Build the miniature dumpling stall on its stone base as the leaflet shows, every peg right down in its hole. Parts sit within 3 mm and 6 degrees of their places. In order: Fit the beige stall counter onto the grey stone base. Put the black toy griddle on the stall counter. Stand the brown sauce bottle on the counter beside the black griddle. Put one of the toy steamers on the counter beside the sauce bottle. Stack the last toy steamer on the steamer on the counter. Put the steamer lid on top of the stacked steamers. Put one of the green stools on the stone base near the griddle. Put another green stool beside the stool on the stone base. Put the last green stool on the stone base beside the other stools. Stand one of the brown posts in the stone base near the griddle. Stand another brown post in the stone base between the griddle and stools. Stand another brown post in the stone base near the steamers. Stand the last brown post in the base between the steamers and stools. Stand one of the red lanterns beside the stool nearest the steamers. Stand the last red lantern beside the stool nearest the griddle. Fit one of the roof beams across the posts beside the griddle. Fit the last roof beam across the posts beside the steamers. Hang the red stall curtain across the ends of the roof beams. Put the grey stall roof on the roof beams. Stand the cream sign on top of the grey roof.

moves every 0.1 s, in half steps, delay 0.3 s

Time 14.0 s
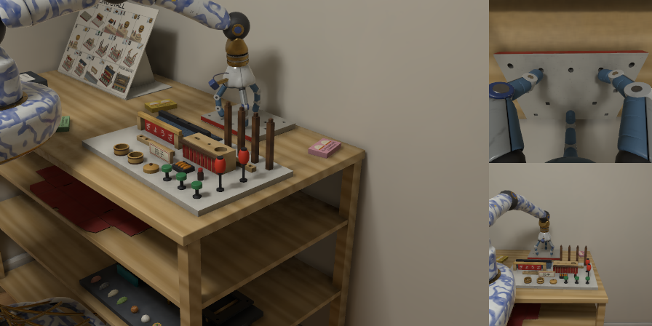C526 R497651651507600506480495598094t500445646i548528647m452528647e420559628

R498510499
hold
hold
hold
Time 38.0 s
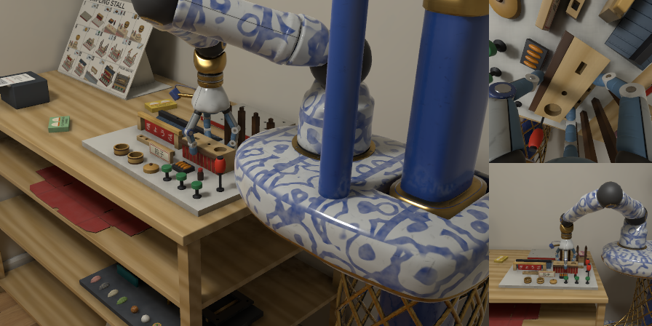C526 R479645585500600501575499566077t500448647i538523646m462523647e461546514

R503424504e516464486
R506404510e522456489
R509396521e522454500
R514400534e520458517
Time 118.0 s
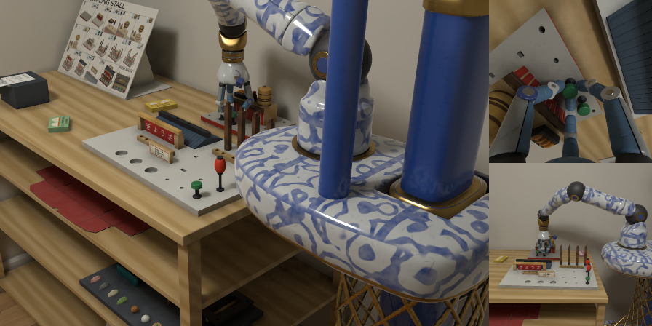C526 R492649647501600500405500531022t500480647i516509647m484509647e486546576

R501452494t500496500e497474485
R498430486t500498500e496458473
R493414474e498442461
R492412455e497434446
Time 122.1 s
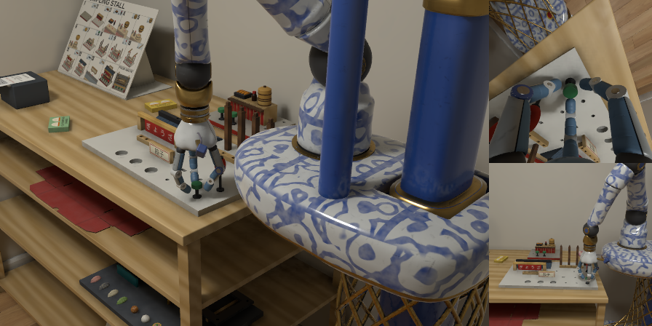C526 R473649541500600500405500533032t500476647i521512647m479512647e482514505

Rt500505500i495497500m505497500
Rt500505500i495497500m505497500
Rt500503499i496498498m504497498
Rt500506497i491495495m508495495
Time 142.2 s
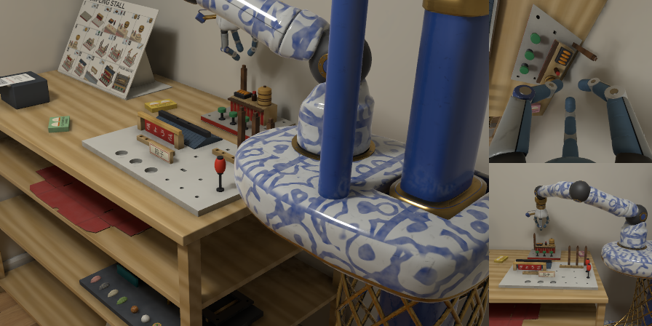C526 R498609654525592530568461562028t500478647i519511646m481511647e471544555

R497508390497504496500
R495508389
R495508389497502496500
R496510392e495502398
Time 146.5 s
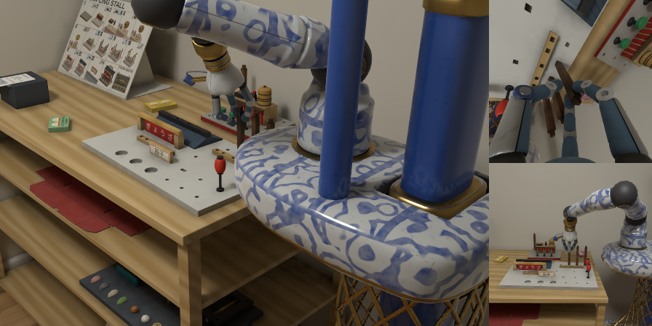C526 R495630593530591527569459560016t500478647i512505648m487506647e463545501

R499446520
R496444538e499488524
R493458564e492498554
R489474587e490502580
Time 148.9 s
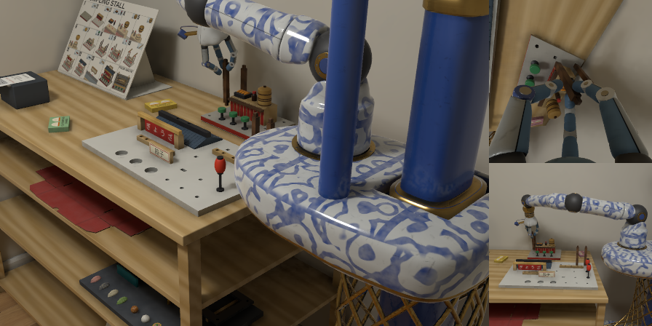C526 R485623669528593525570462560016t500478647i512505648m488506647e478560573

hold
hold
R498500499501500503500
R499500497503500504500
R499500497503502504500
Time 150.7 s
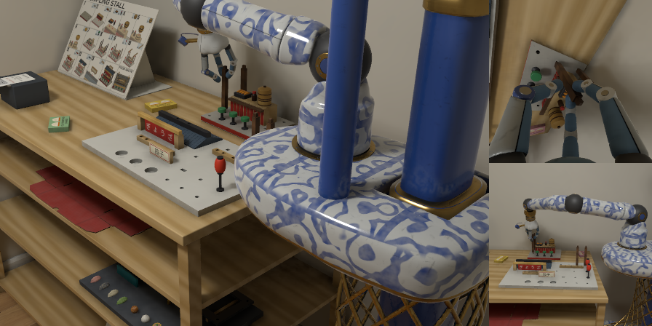C526 R484627669525593528572462558017t500478647i513505648m488507647e476561570

R500498500
R500498500503502499500
R501498498504504497500
R499504497
R500508500
R500512500
R500512500
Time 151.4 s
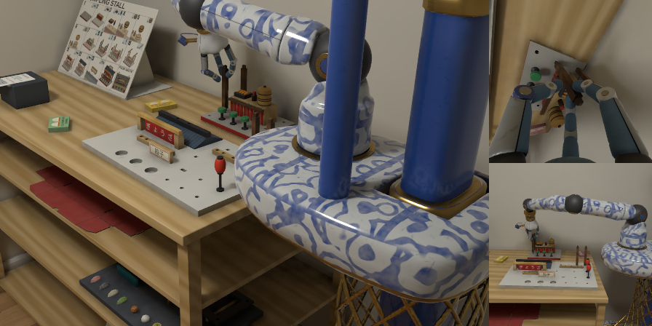C526 R484627668527592529573461556017t500478647i513505648m488507647e476561570

R500510500
R500508500
hold
hold
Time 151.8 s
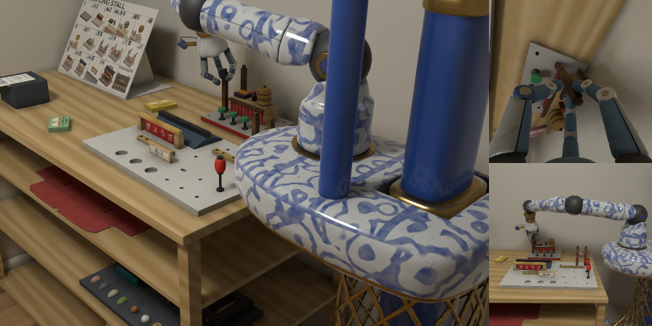C526 R484630668527592529573461557017t500478647i513505648m488507647e476563570

hold
Ri498501500m501499500
R502498501i499500500m501500500
Rt500499500i501500500m499500500
Rt500498500i501501499m500501499
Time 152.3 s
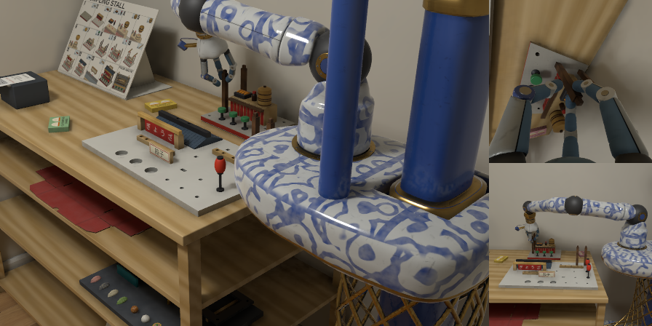C526 R484630668527592529573461556017t500478647i513505648m488507647e475563570

R500500500t500497500i501501499m499501499
Rt500497500i502502500m498502500
R500494500i502502500m497502500
R500486500t500501500i502502500
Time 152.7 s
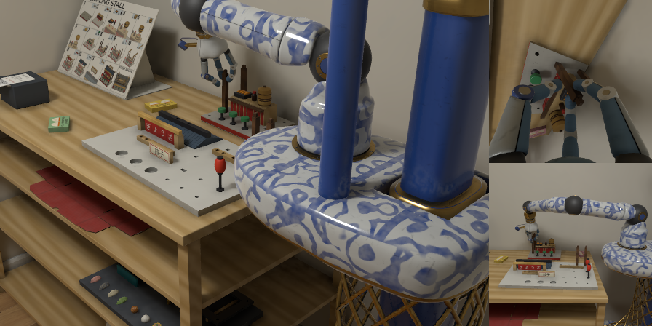C526 R484630668527592529573461556021t500476647i515506648m486508647e476563570

R501470498t500503500i504504499m496502499
R502452492t500504500
R506432476499500502500t500502500i502503500
R510420455496500503500i500501500e484446458
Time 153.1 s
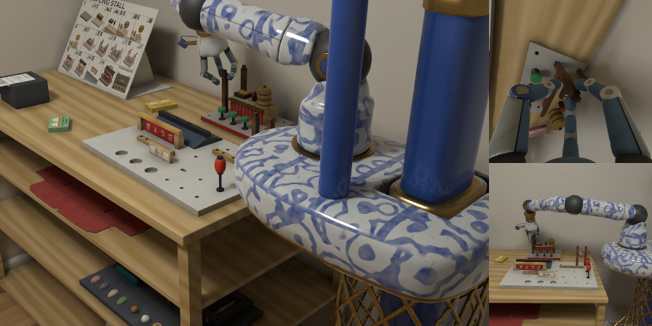C526 R484628668527592529573461557025t500475647i517508648m484510647e476562570

R516432431496500503500
R520456411494498503500
R523478399492498503500
R525494396492500503500
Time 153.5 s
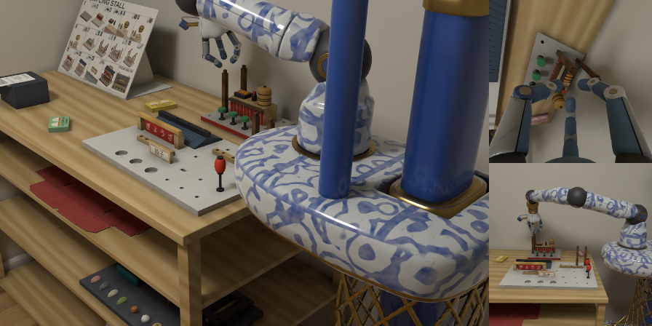C526 R486612659525593528573463557028t500478647i519511647m481511646e472549560

R523504395492500503500e485464420
R523506395492498503500e490468420
R523508395492498503500e497466424
R526508394492500503500e503466425
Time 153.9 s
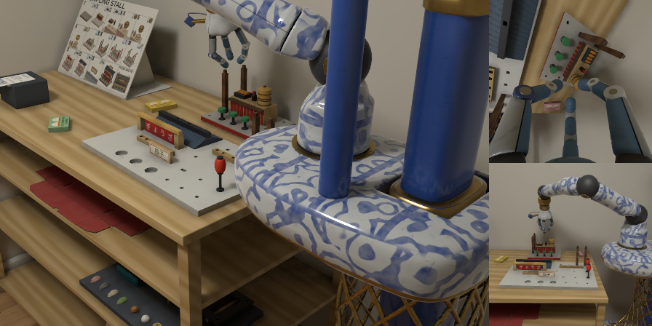C526 R492610637521595525573468560028t500478647i519511647m481511646e468538542

R526508394491500504500e508468425
R523508395491500504500
R523512395492498503500
R525514396490498502500
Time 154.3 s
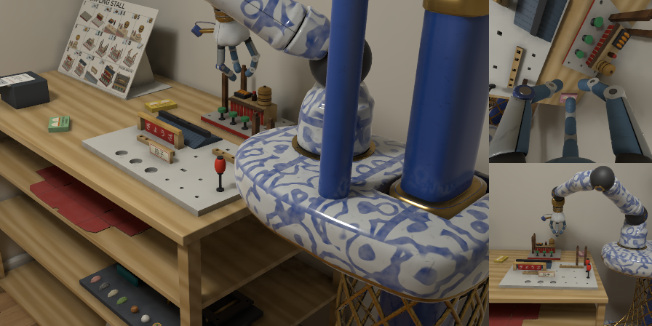C526 R496611617518596521573472562028t500478647i519511647m481511646e468532528

R523520404
R519526415496500500500e512494438
R513530446e502504465
R506528476
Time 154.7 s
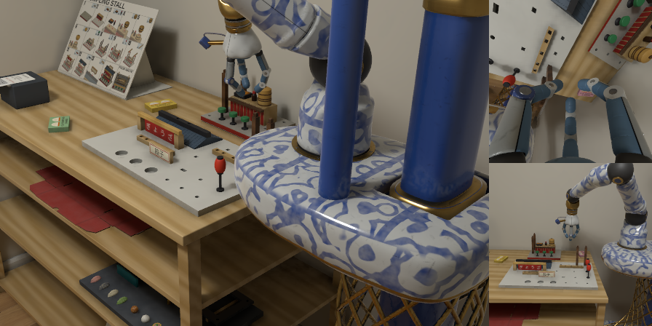C526 R502614594515598516573478564028t500478647i519511647m481511646e473524512

R501518494
hold
hold
hold
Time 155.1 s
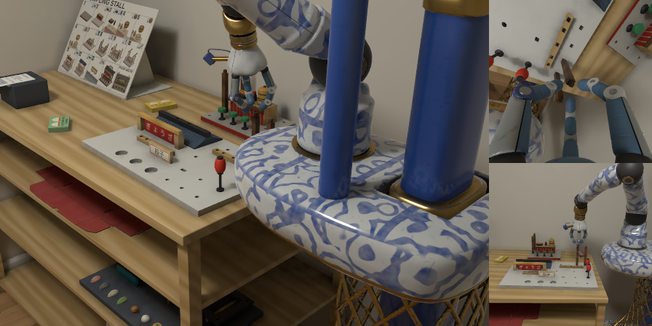C526 R504620584515598516573478565028t500478647i519511647m481511646e474524503

R500506500
R500512500
R500520500497500501500
R500526500
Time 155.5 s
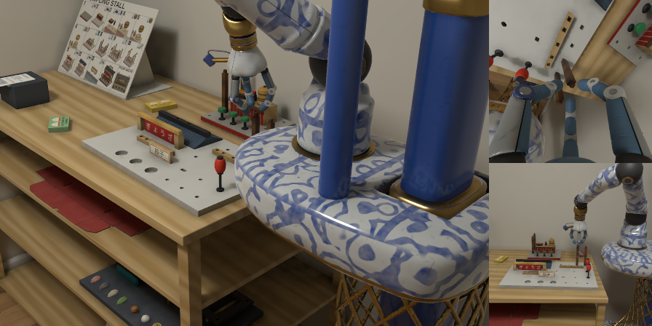C526 R504621584515598515573478565028t500478647i519511647m481511646e474524504

R500530500500498500500
R500528500
R500522500
R500516500
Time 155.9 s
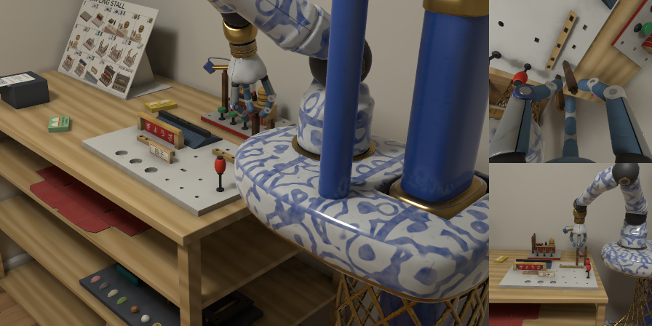C526 R504626584515598514573479565028t500478647i519511647m481511646e472525507

hold
hold
hold
Ri491495500m507495501
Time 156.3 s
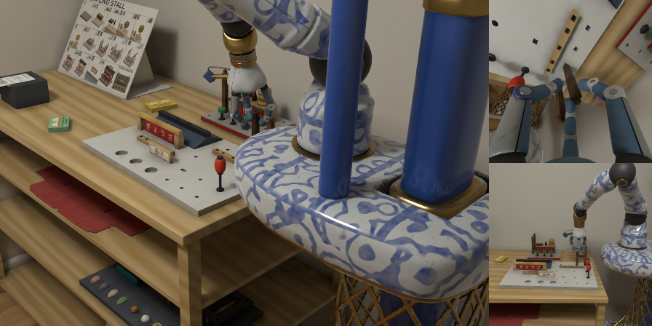C526 R504630584515598515573479565028t500478647i519511647m481511646e471526509

hold
Rm508495500
Ri496498499
Ri494498498m509497497
Ri492498497m511496496
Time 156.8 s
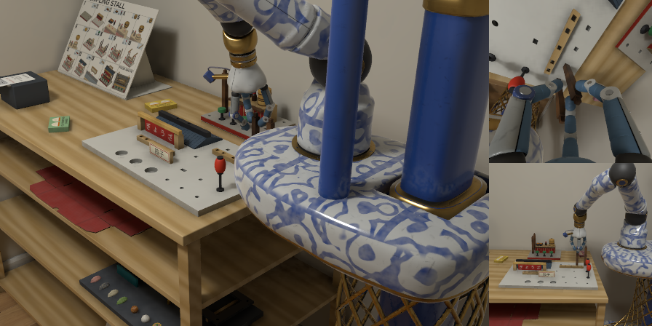C526 R504630584515598515573479565019t500478647i513507648m485508648e472526509

Ri489498495m514496494
Ri486498494m515496493
Ri484499493m516497492
Ri481499491m516498492
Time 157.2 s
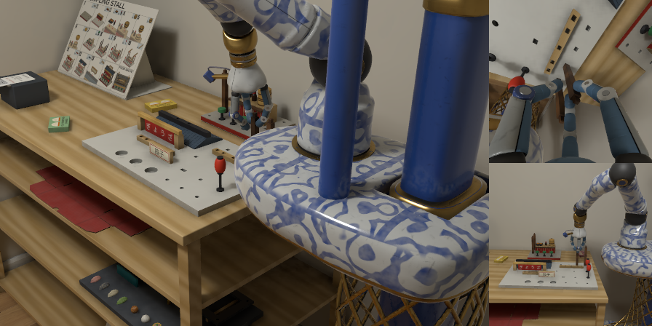C526 R504630584515598515573479565017t500478647i513506648m488506648e472526509

hold
hold
R500492500
R500480500
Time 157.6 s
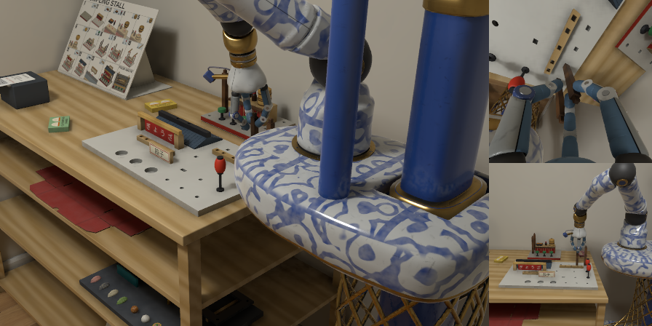C526 R504630584515598515573479565016t500478647i513506647m488505647e472526509

R500466500e507494483
R503454504e509492482
R506438514e514484491
R511426531e514480503
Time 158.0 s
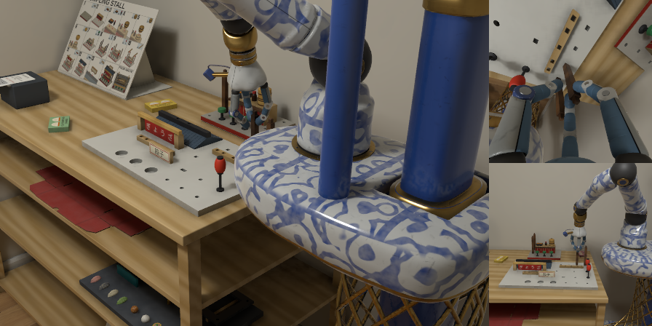C526 R504627584515598515573479565016t500478647i512506647m488506647e473525507

R520432553500500500500e511482535
R526446575e508484567
R532466589500498500500e506488589
R535484593499498502500e507496599
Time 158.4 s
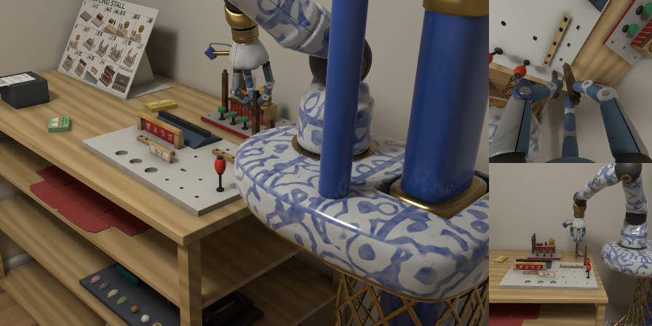C526 R505615587515598515573479566016t500478647i512506647m488506647e475522506

R535496593
R534506595502498501500
R534512595502498501500
R534516595502498501500e517524597
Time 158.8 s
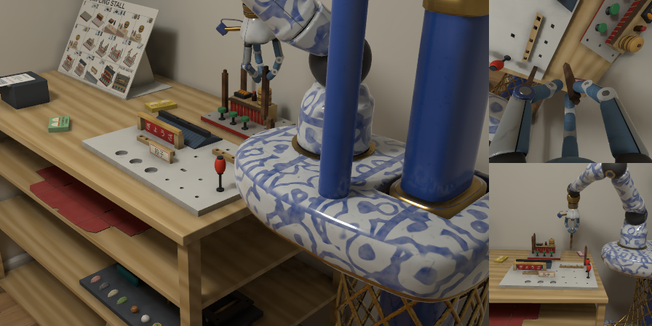C526 R511607605514598514572481566016t500478647i512506647m488506647e477519524

R532522594e519532593
R532528589501498503500e524536592
R531536586e527540586
R529544578504498502500e527542577
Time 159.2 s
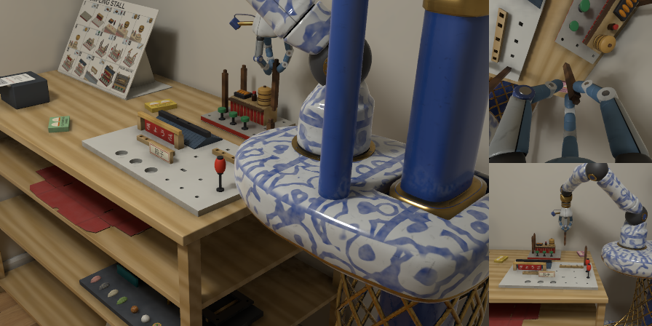C526 R520609628513598513572481567016t500478647i512506647m488506647e481525551

R520548558504498502500
R511548535
R505540516
R502528505
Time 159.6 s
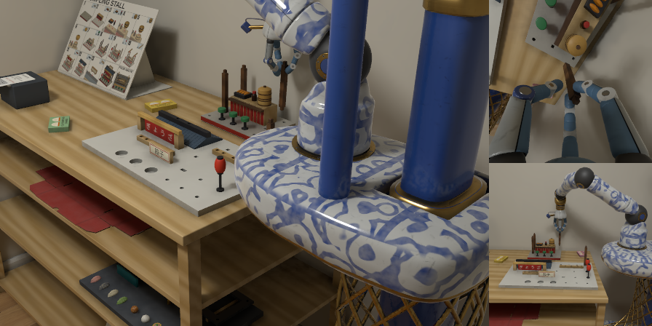C526 R526616644512598513571482568016t500478647i512506647m488506647e485532565

R500514500
hold
hold
hold
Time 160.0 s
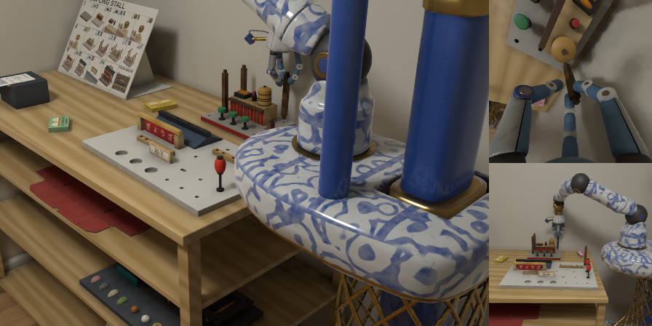C526 R527625649512598513571482568016t500478647i512506647m488506647e487537571

R497500501499500497500
R495502502498498495500
R496504500
R497508501
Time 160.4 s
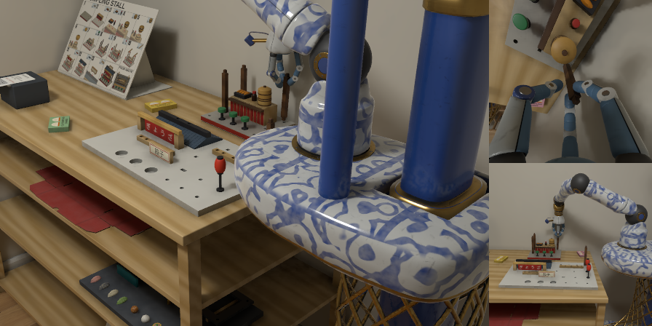C526 R528625649512598514571482568016t500478647i512506647m488506647e487537571

R500510500
R500510500
R500500500i497500500m503500499
R500498500i496500499m505501498
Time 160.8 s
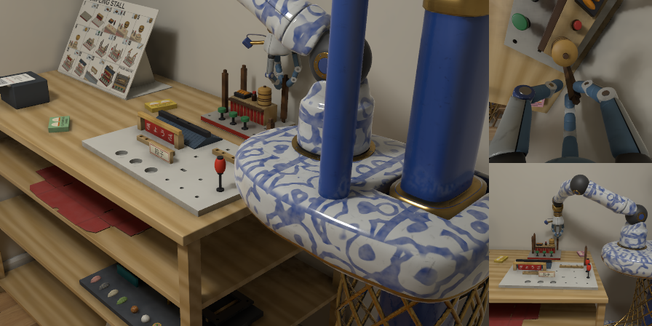C526 R527627650514598513570481569016t500478647i512506647m488506647e486539571

Ri495500499m508501498
Ri492499497m511501496
Ri489498496m513500495
Ri487498494m515499493
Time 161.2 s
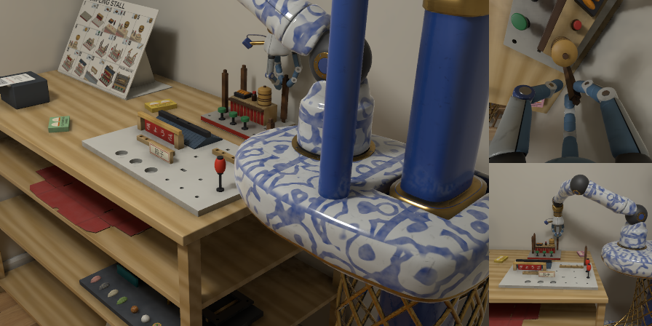C526 R527627650514598513570481569018t500478647i513506648m487506648e486538571

hold
R500496500498500499500
R500494500
R500496500501502498500
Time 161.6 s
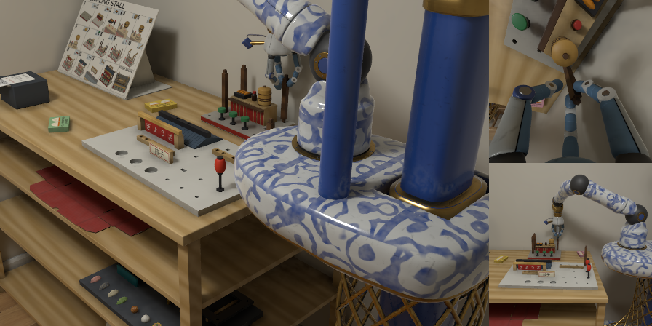C526 R527627650514598513570481569017t500478647i513506648m488507647e486538571

R500498500501504498500
R498504499
R500510500
R500510500
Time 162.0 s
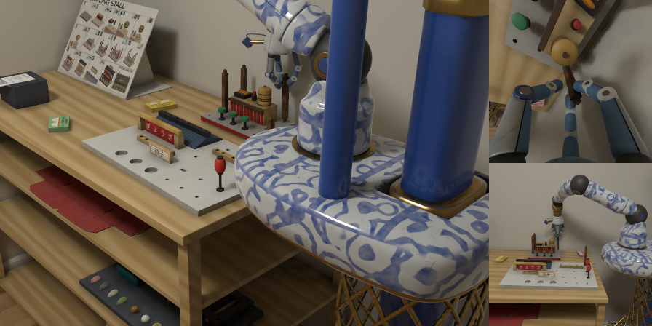C526 R527626649515598513571480568017t500478647i513506648m488507647e486539571

R500500500i496499499m502498499
Ri494499498m503497499
R500500500i491499497m505496499
Ri488499496m508496498
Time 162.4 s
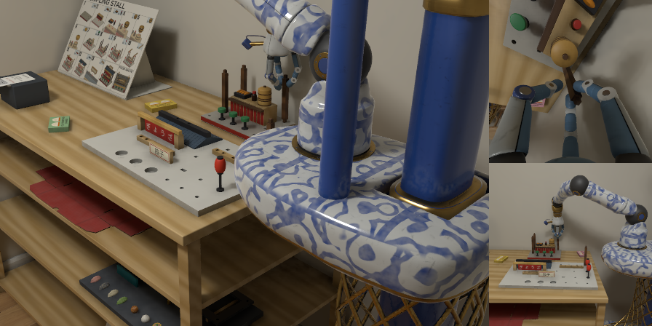C526 R527627649515598513571480568017t500478647i513506647m489507647e486539571

Ri486499495m511497496
Ri486499494m514499494
hold
R500498500
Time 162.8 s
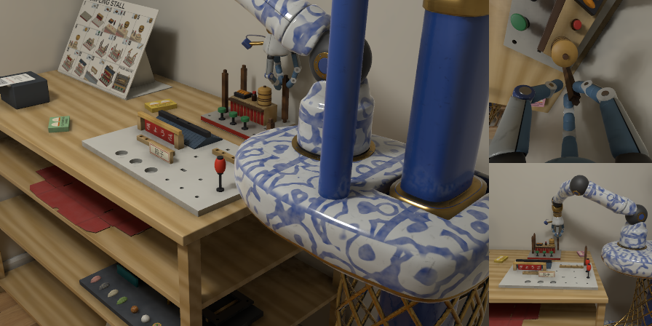C526 R527627649515598513571480568017t500478647i511506647m486504648e486539571

R500494500
R502494501
R501496503502500501500
R501502503503500504500
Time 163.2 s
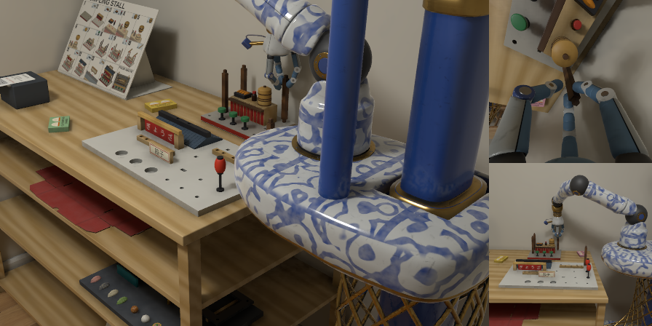C526 R527626649515598513571480568016t500478647i511506647m486504648e486539571

R500508500
R500510500
R500512500
R500512500
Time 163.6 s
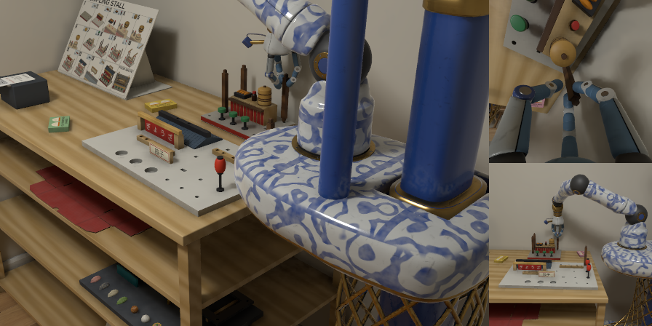C526 R527627650514598514571480567016t500478647i511506647m486504648e486538571

R500510500
hold
hold
Ri499500499m504502498
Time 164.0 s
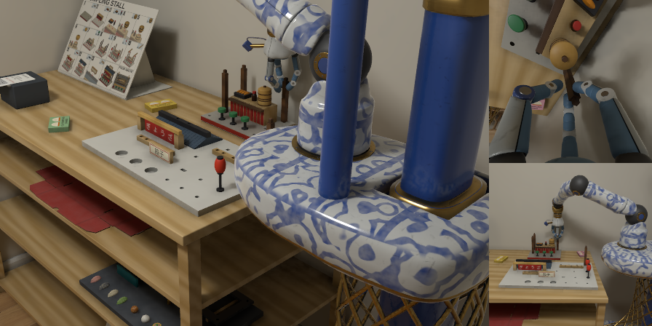C526 R527629650514598514571481567016t500478647i511506647m486504648e486539572

R500498500m502501500
Ri499500500m500499500
Rt500499500i499500500m499500500
Rt500498500i500501500
R500498500t500497500i501501499m499501499
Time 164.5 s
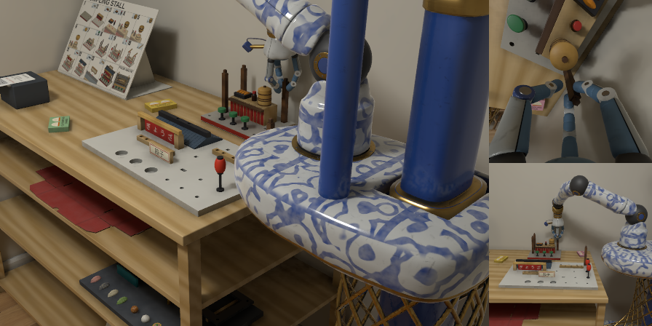C526 R527629650514598514571481567018t500478647i513507648m486505648e486539572

R500494500t500495500i503502499m497502499
R501488498t500497500i503502500m497502500
R498474495t500501500i504502500m497503500
R495460488t500503500i505503500m496504500
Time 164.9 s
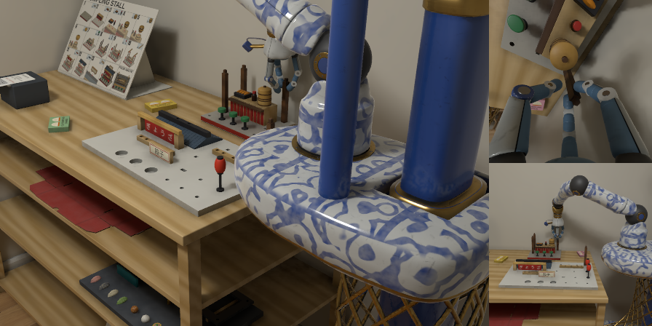C526 R527629650514598514571481567021t500475647i513507647m484505648e486539572

R489446469497502501500t500504500m498504499
R480440447496502503500m500503499e484458449
R473448427495502504500e481456433
R469462414493502505500e483454428
